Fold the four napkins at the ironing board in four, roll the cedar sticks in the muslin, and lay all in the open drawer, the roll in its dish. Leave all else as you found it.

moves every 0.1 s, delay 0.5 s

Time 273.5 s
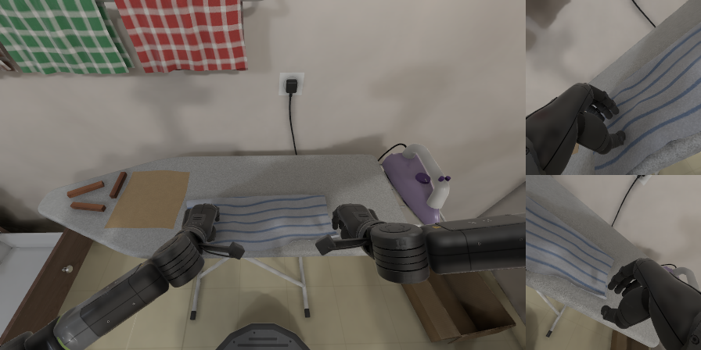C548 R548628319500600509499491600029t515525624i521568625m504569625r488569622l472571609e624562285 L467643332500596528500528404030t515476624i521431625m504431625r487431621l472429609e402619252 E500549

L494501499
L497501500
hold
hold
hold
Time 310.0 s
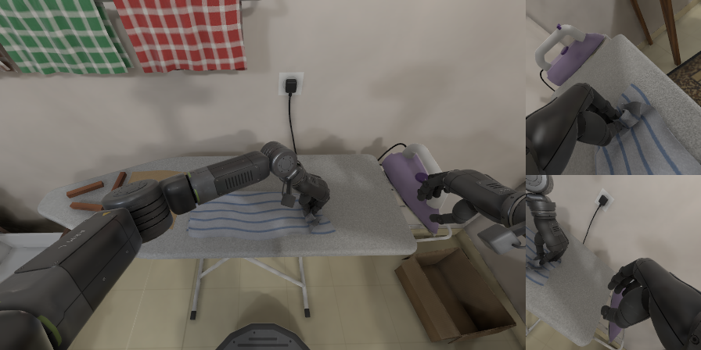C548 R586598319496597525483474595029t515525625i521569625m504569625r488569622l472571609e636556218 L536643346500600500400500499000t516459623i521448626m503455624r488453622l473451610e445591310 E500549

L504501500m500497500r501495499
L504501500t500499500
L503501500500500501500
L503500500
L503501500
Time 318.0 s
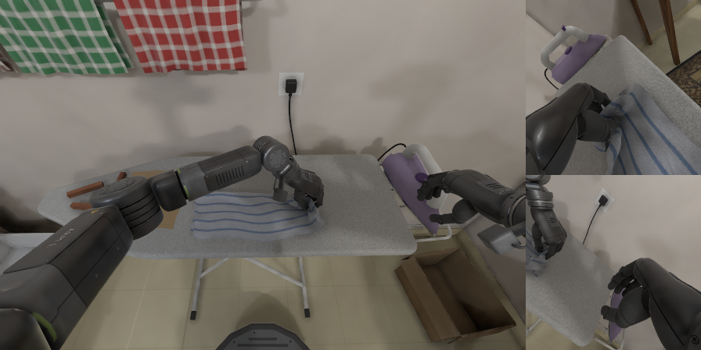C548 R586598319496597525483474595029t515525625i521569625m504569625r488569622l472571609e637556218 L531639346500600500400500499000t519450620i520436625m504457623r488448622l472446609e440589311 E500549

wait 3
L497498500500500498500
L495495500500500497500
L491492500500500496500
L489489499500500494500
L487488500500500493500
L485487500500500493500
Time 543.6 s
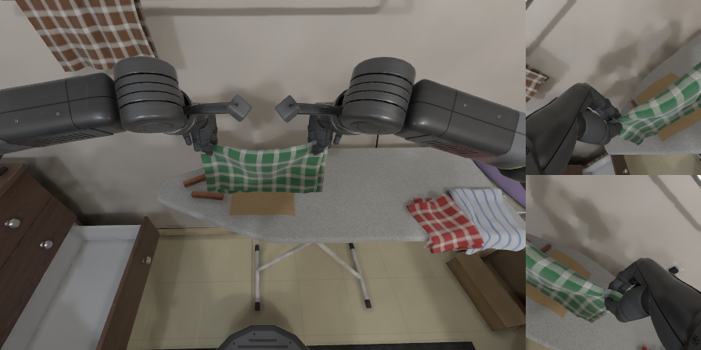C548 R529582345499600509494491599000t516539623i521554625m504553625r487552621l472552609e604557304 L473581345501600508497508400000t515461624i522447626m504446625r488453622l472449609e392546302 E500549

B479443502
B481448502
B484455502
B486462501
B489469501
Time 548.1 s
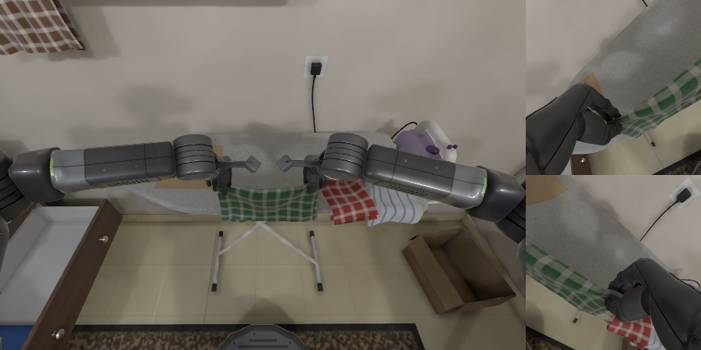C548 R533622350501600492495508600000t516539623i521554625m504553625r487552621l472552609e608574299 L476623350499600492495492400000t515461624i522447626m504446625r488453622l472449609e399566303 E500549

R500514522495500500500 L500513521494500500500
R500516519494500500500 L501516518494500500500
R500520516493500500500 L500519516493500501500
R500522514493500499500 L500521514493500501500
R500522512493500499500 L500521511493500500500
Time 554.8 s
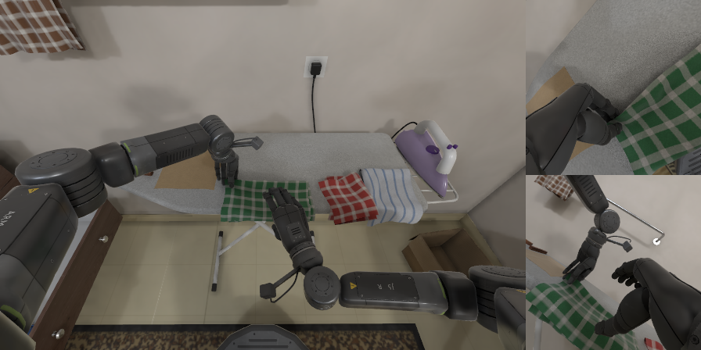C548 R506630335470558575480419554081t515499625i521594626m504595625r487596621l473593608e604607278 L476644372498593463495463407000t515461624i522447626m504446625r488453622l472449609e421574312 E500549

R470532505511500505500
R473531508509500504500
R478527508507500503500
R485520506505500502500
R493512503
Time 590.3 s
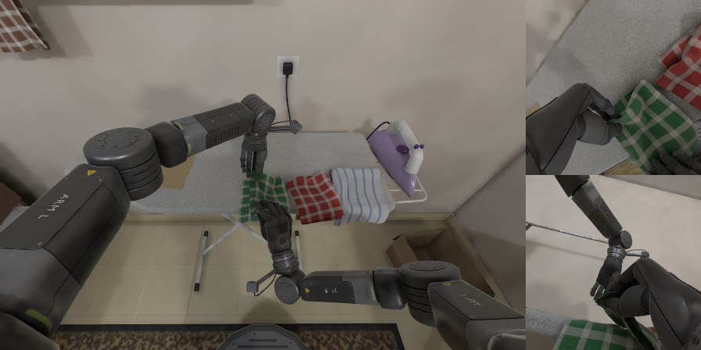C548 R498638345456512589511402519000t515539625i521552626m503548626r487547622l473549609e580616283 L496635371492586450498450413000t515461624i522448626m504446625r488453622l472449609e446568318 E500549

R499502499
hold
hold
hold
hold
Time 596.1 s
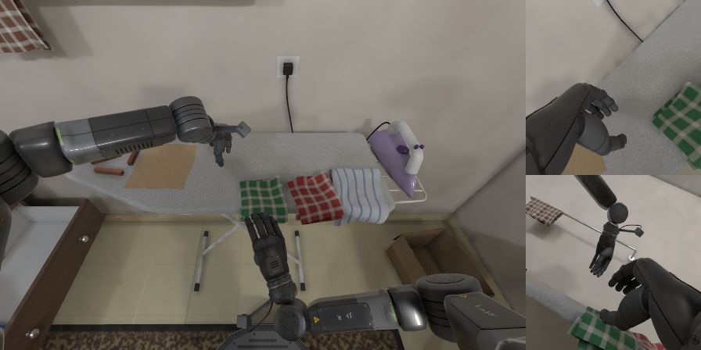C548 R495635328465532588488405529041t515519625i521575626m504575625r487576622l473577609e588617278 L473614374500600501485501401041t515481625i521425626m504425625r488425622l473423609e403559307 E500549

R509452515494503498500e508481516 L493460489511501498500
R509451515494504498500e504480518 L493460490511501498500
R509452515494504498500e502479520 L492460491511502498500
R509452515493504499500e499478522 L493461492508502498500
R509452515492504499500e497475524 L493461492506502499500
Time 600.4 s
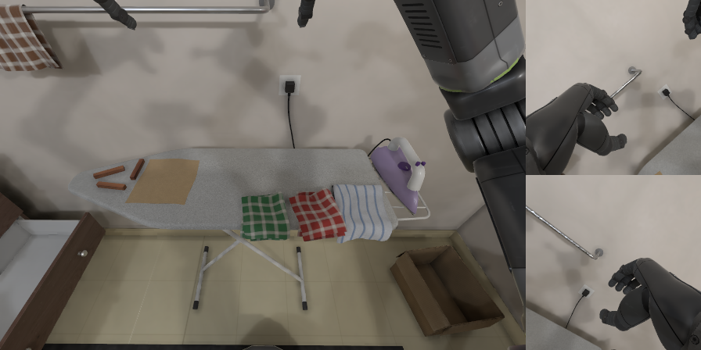C543 R517516363497585553495447585041t515519625i521575626m504575625r487576622l473577609e578543315 L454516360516585550475553419041t515481625i521425626m504425625r488425622l473423609e382531282 E501543

hold
hold
hold
hold
hold
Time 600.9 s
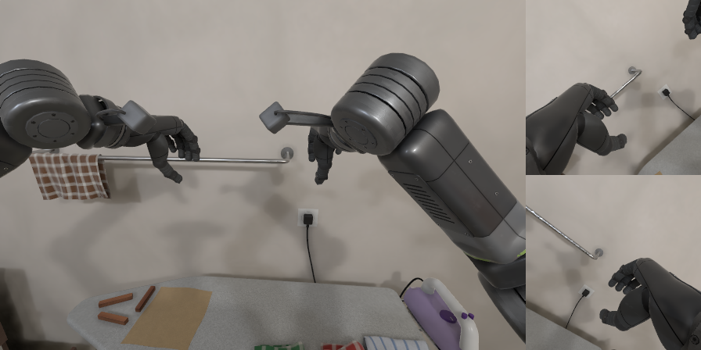C515 R528526358502585553502447585041t515519625i521575626m504575625r487576622l473577609e584552304 L465525359520585549468553421041t515481625i521425626m504425625r488425622l473423609e387541288 E505516

B500501500
B502505501
B504511502
B507518503
B508525503
B510531504
B512536505
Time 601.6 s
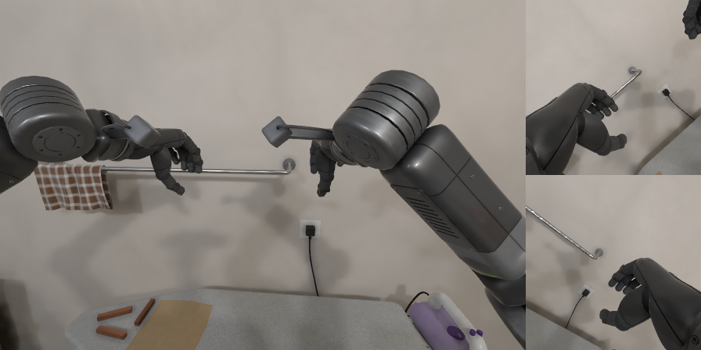C514 R528526357502585553503447585041t515519625i521575626m504575625r487576622l473577609e585553304 L465526359520585549468553421041t515481625i521425626m504425625r488425622l473423609e387541289 E506514

B514542506
B516546506
B517550507
B518554508
B519558509
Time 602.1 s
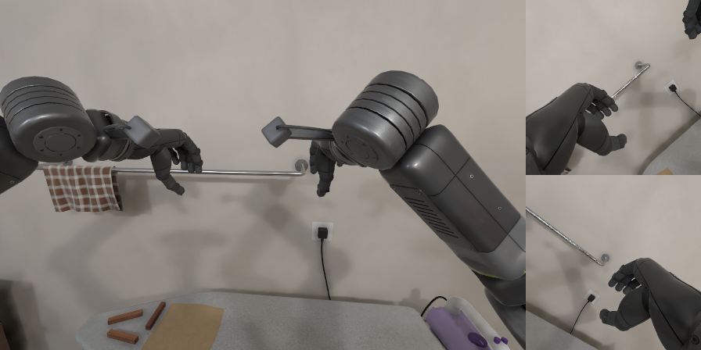C514 R528526358502585553503447585041t515519625i521575626m504575625r487576622l473577609e586553303 L465526360520585549468553421041t515481625i521425626m504425625r488425622l473423609e388541288 E506514

B520560508
B521562509
B521564509
B522566510
B522565509
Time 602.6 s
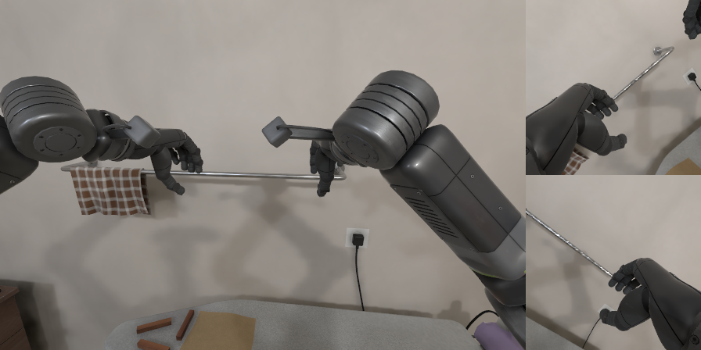C514 R528526357502585553503447585041t515519625i521575626m504575625r487576622l473577609e587553303 L465526360520585549468553421041t515481625i521425626m504425625r488425622l473423609e389541288 E506514

B522566509
B521564509
B521564509
B521561509
B519557508
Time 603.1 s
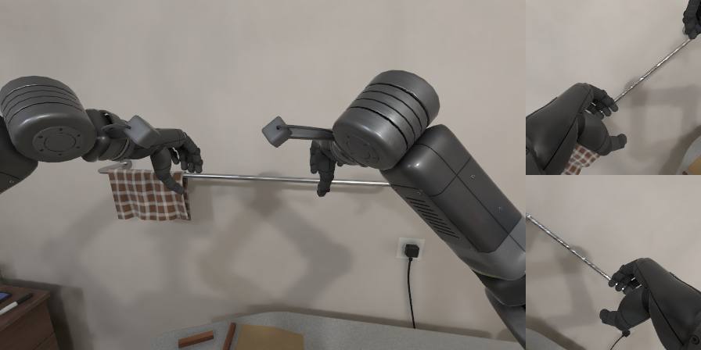C514 R528526357502585553503447585041t515519625i521575626m504575625r487576622l473577609e588553302 L465526359520585549468553421041t515481625i521425626m504425625r488425622l473423609e390541288 E506514

B518555508
B517550507
B516547507
B514541506
B512537505
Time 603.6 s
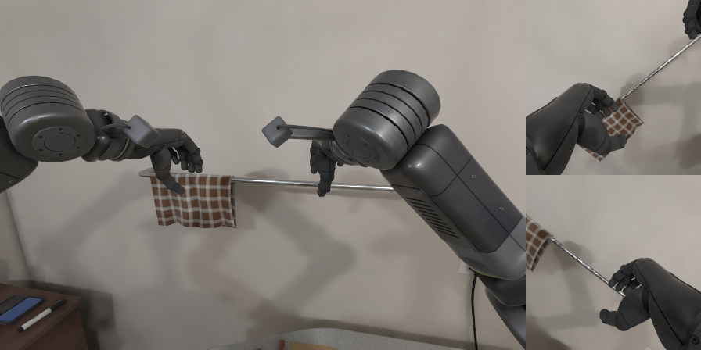C514 R528526357502585553502447585041t515519625i521575626m504575625r487576622l473577609e589553302 L466526359520585549468553421041t515481625i521425626m504425625r488425622l473423609e391541288 E506514

B511532504
B509526504
B506519503
B504513501
B501507500
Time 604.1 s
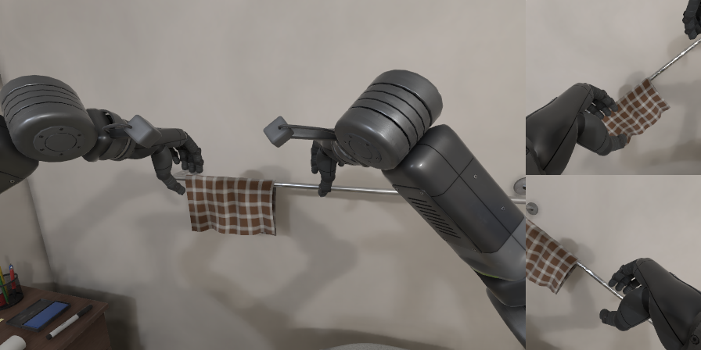C514 R529526357502585553503447585041t515519625i521575626m504575625r487576622l473577609e588553303 L466526359520585549468553421041t515481625i521425626m504425625r488425622l473423609e390541288 E506514

hold
hold
hold
hold
hold
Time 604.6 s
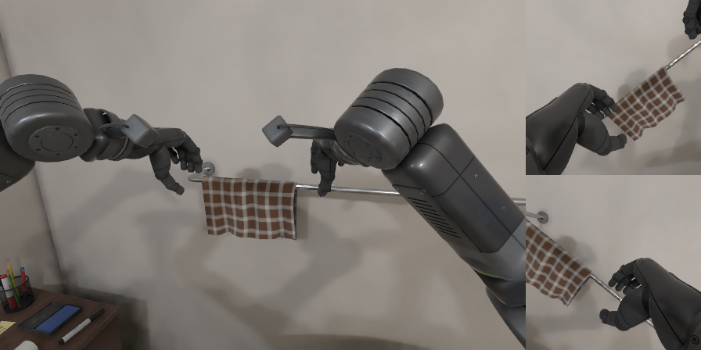C514 R528526356502585553503447585041t515519625i521575626m504575625r487576622l473577609e585552302 L465526358520585549468553421041t515481625i521425626m504425625r488425622l473423609e387541286 E506514

hold
hold
hold
hold
hold
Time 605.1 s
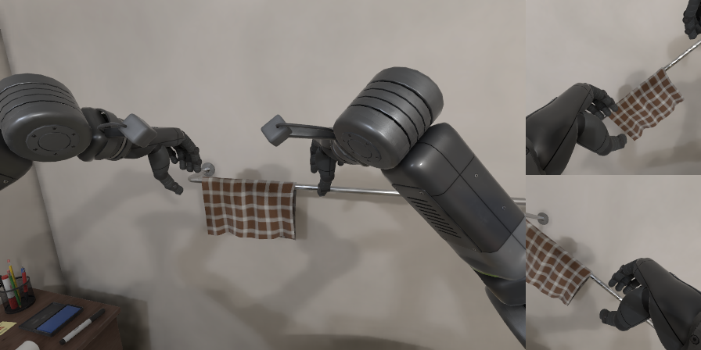C514 R528526356502585553503447584041t515519625i521575626m504575625r487576622l473577609e584552304 L465526358520585549468553421041t515481625i521425626m504425625r488425622l473423609e385541288 E506514

R496500503499500500500 L498501504499500500500
R493501508498501500500 L497501512
R490501514497502500500 L497502520497499501500
R489501518497502500500e490488501 L497502525497498501500
R488501520496502500500e492482499 L498501529496498501500
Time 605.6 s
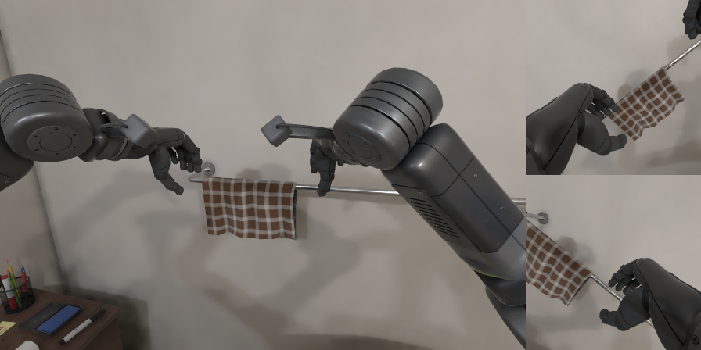C514 R528526356502585553503447585041t515519625i521575626m504575625r487576622l473577609e584552303 L465526358520585549468553421041t515481625i521425626m504425625r488425622l473423609e386541287 E506514

R488500521496502501500e491479498 L498501531496498502500
R487500521496502501500e487480499 L498501530496498502500
R488501521496502501500e484484500 L498502528496498502500
R489501520496503500500e481488501 L498501527496498501500
R489503519495503500500e477492502 L498503526496498501500
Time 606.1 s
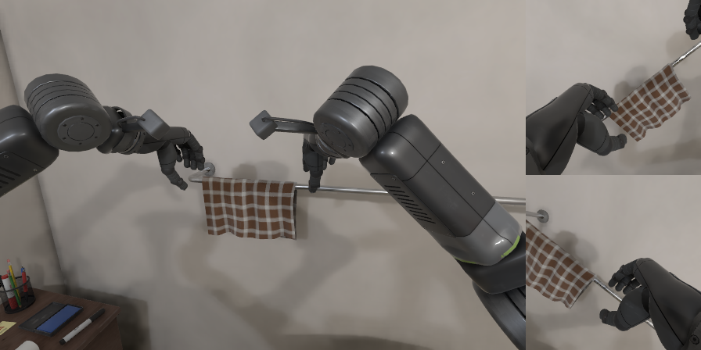C514 R525526363503587549505451587041t515519625i521575626m504575625r487576622l473577609e580550304 L465526367518587545468549419041t515481625i521425626m504425625r488425622l473423609e389540291 E506514

R491502518495503500500 L498503524496498501500
R492503517495502501500 L499503522496498502500
R494503515496502501500 L500503520496498502500
R494503514496502501500 L501503519496498502500
R495503514496503500500 L501504517496497502500
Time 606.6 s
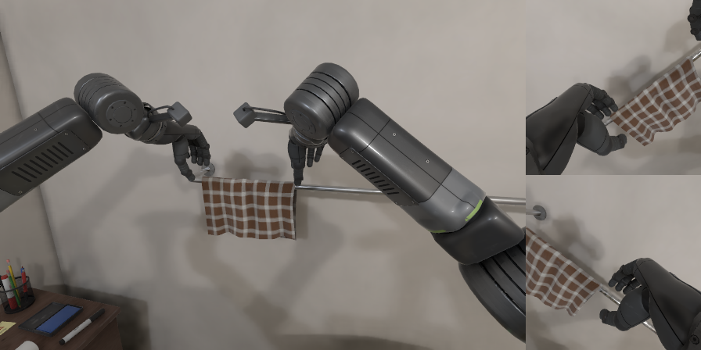C514 R520527374504591542509458590041t515519625i521575626m504575625r487576622l473577609e574542303 L464526382514591538470541414041t515481625i521425626m504425625r488425622l473423609e398537298 E506514

R496504513496503500500e479486496 L500504515496497502500
R498505512496502500500e483486495 L500504513497498501500
R500505510497502500500e485489496 L501506512497499501500
R500510509498501500500e490495498 L502511510
R500517508e498500500 L502518509
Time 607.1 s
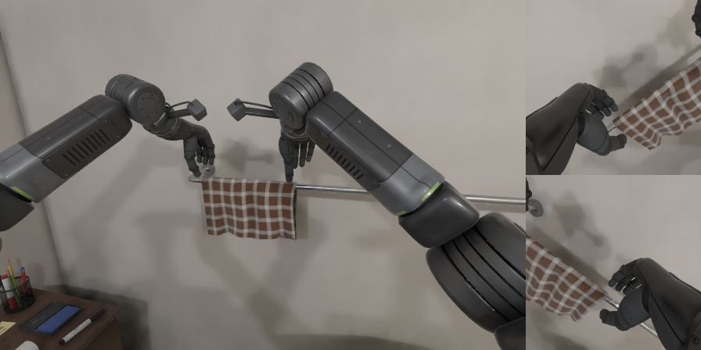C514 R517528382504594533513467593041t515519625i521575626m504575625r487576622l473577609e563538304 L465528394510594531471533410041t515481625i521425626m504425625r488425622l473423609e409534304 E506514

R501522507e505504501 L500522507
R500523505e506505502 L500523505
R500520503e504506502 L500520502
R500515501 L500515500
R499508499 L499508499
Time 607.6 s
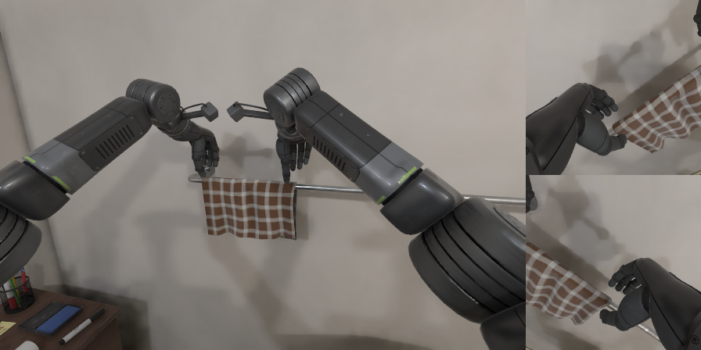C514 R516531389505596527516473595041t515519625i521575626m504575625r487576622l473577609e556533302 L466531401507596526473527408041t515481625i521425626m504425625r488425622l473423609e419532307 E506514

hold
hold
hold
hold
hold
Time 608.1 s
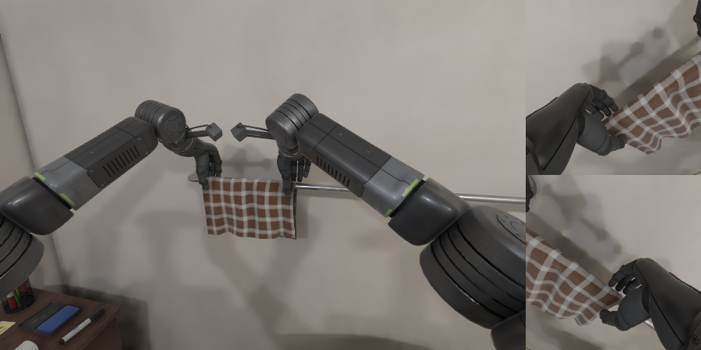C514 R517540391505596527516472595041t515519625i521575626m504575625r487576622l473577609e560536303 L467540403507596526473527408041t515481625i521425626m504425625r488425622l473423609e417537308 E506514

R497501498 L497501498
R496501497 L496501497
hold
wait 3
Rt500507500i500494500m500495500r500494500l500494500 Lt500493500i500507500m500505500r500505500l500505500
hold
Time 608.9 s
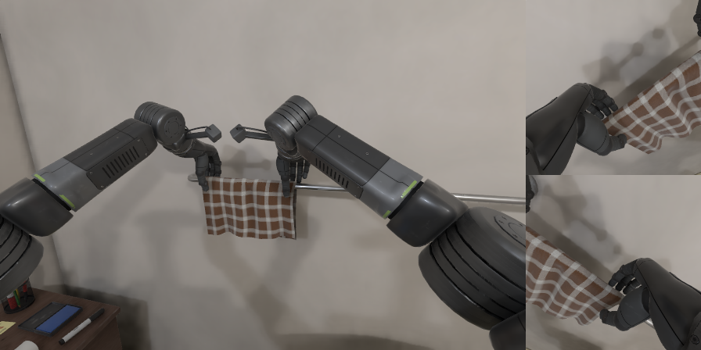C514 R517541391505596527516472595041t515519625i521575626m504575625r487576622l473577609e560536303 L466541403507596526473527408041t515481625i521425626m504425625r488425622l473423609e416538308 E506514

Ri500494500m500495500r500494500 Lt500493500i500507500m500505500r500505500l500505500
Rt500505500i500493500m500495500r500494500l500495500 Lt500494499i500508499m500505500r500505500l500505500
Rt500505500i500492499m500495500r500494500l500495500 Lt500495500i500508499m500505500r500505500l500505500
R498500497t500505500i500492499m500495500r500494500l500495500 L498500497t500496500i500508499m500505500r500505500l500505500
Rt500505500i499496499m500494500r500494500l500495500 Lt500497500i500503499m500506499r500506500l500505500
Rt500505500m500494500r500494499l500495500 Lt500496500m500506499r500506500l500505500
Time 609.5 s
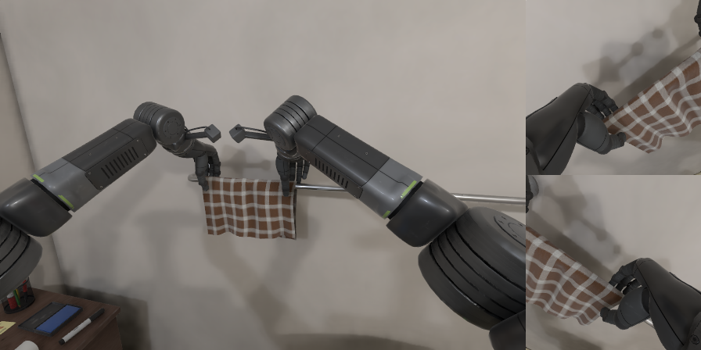C514 R516541391505596527516472595033t515523625i521571626m504571625r487572622l473573609e560536303 L466541403507596526473527408033t515477625i521428626m504428625r488428622l473426609e416538308 E506514

Rt500505499m500494499r500493499l500495500 Lt500496500m500506500r500506499l500505500
Rt500505500m500492499r501498499l500495500 Lt500496500m501502500r500507499l500505500
Rt500504500m500497499r501498499l500495500 Lt500496500i500501500m501501499r500503499l500505500
Rt500504500l500495500 Lt500496500l500505500
Rt500505500l500495500 Lt500496500l500505500
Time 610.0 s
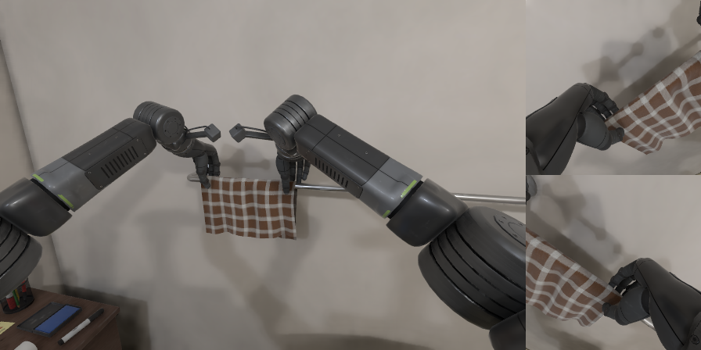C514 R517541391505596527516472595021t515530625i522567626m504566626r487565622l473566609e560536302 L466541403507596526473527408022t515470625i521433626m504433626r487434622l473433609e416538307 E506514

Rt500506499l500495500 Lt500496500l500505500
Rl500495500 Lt500496500l500505500
Rt500507499r500497499l500495500 Lt500495500l500500499
Rt500506498i500495499m501494498l500506500 Lt500493499l500500499
Rt500510496i500493498m501493497l500506500 Lt500491499
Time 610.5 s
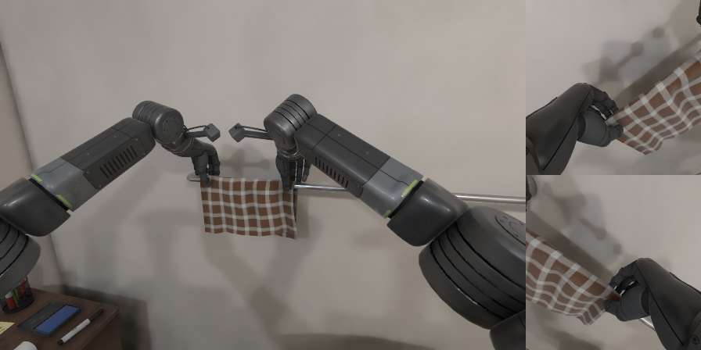C514 R516540391505596527516472595016t515536625i521567626m503566627r487564622l473558609e560536302 L466541403507596527473528408017t515464625i522432626m504432626r487434623l473441609e416538307 E506514

Rt500510496i500492498m501492497l500505500 Lt500494499m500502499l500496500
Lt501492497i499506499m500504499l500493500
Lt501489495i499507498m500505498l500495500
Lt501489496l500497500
hold
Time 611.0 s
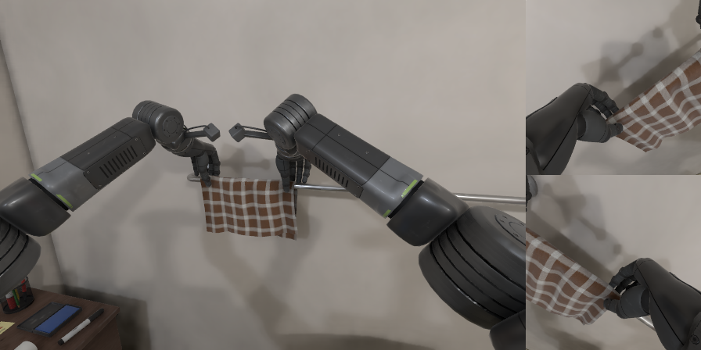C514 R516540391505596527516472595015t515537625i521568626m504567627r487565622l472554610e560536302 L466540403507596527473528408016t515462626i522431626m504431626r487433623l473444609e416538307 E506514

hold
hold
hold
hold
hold
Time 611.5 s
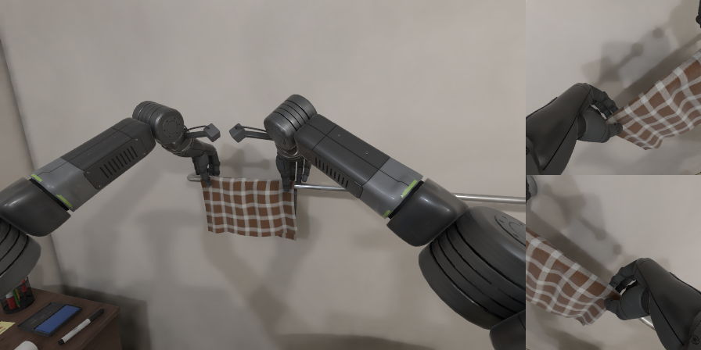C514 R517540391505596527516472595014t515538625i521568626m504567627r487565622l472559610e560536302 L466541403507596527473528408015t515461625i521431626m504431626r487433623l473438609e416538307 E506514

hold
hold
hold
hold
hold
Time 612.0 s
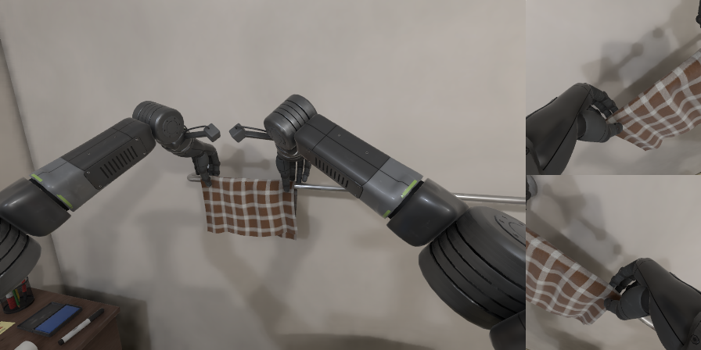C514 R517540391505596527516472595014t515538625i521568626m504567627r487565622l472559610e560536302 L466540403507596527473528408015t515461625i521431626m504431626r487433623l473437609e416538307 E506514

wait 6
R497500496
L498500496
R497499496 L498499496
R497498495
L498498496
R497497495 L498497496
R497496495
R497496495 L498496496
R498496495 L498496496
R498497496t501510497 L498497497500499499500
R498498497 Lr501503499
R498501498m500493498r500499500 L499502499
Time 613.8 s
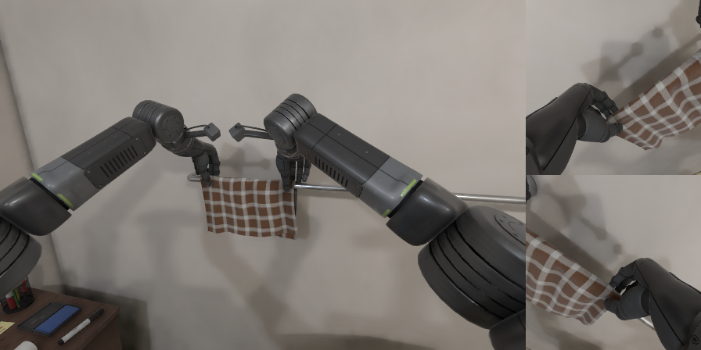C514 R517540391505596527516473595015t515537625i521567626m504566627r487565622l472559610e560536302 L466540403507596526473527408015t515461625i521431625m504431626r487433623l473437609e416537307 E506514

L499503500r500501500
R499502499499501501500 L499503500r500501500
R499502499r500499500e496495498 L499502500
R499501499e497494497 L499501500i500503500
Re497494498 Lr500501500
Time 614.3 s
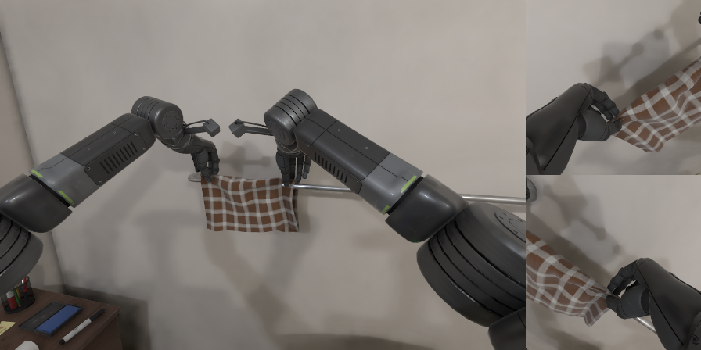C514 R516538391505596528516472595005t516544623i521564625m504565626r487562622l472559610e559535303 L466538403508596527474528408007t515456624i521434625m504433625r487437622l473437609e417537309 E506514

R499501499r500499500 L499501499
R499500498500500500500 L499501499
R499500498 L499500499r500501500
R499499498r500499500
R499499498 L499500498
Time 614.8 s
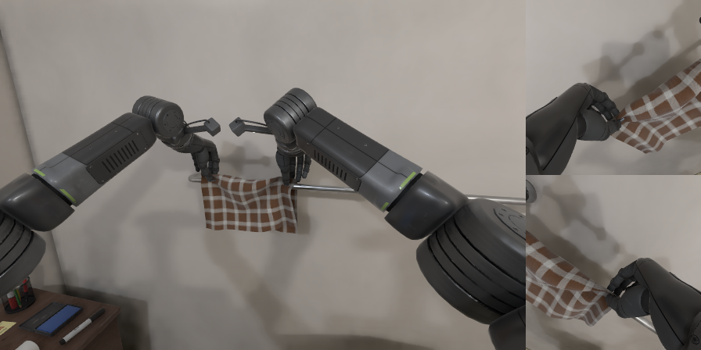C514 R516537392505596527517472595001t516545622i521561624m504562626r487561622l472559610e559533302 L466538403508596526474528407005t516455624i521436625m504435625r488439622l473437609e418536309 E506514

R499499498e495494497 L498500498t500497499
R499499498r500499500e495493497 L498499498
R499498498e495494497
hold
Rr500499500 L498500498
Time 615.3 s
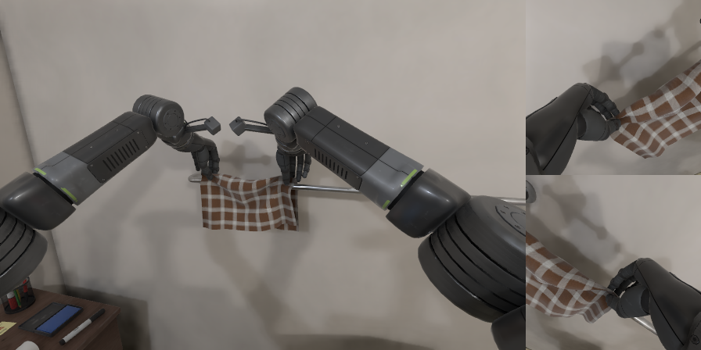C514 R517537392505596527517473595000t516546622i521561624m504560625r487560622l472559610e559533302 L466537403508596526474527407003t516453623i521436625m504435624r488440622l473437609e418536309 E506514

hold
hold
Rr500499500
hold
hold
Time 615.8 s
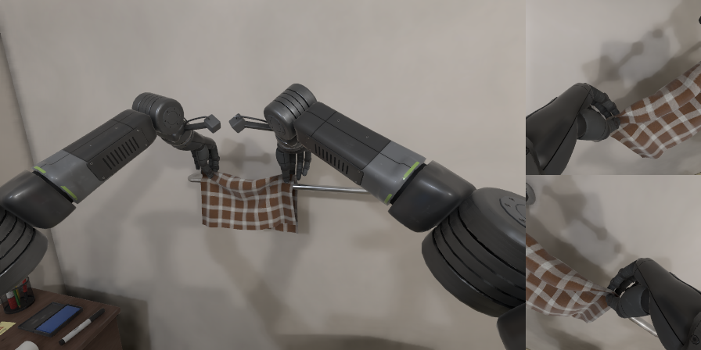C514 R516536392505596527517473595000t516546622i521561624m504560625r487559622l472559610e558530301 L466536403508596526474527407000t516452623i521437625m504436624r488440622l473437609e419536309 E506514

Rr500499500
hold
hold
hold
R499499497 L499500498
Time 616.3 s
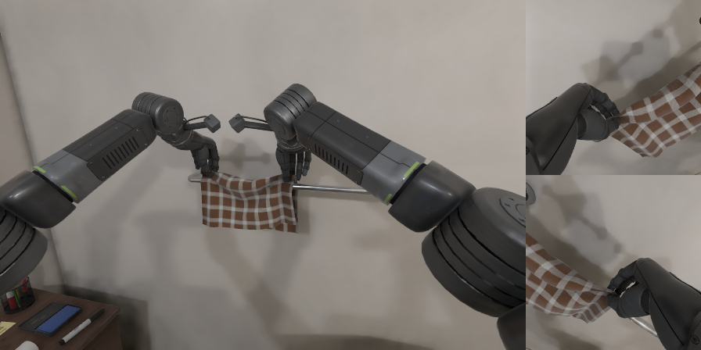C514 R516536392505596527517473595000t516546622i521561624m504560625r487557622l472559610e558530301 L466536403508596526474527407000t516451623i521437625m504436624r488440622l473437609e419535308 E506514

R499498497e494495498 L498499498
R499497497e495493496 L498497497
R500496497e495493496 L498496497
R500494496e494494497 L498495497
R500494496e494494497 L498495497
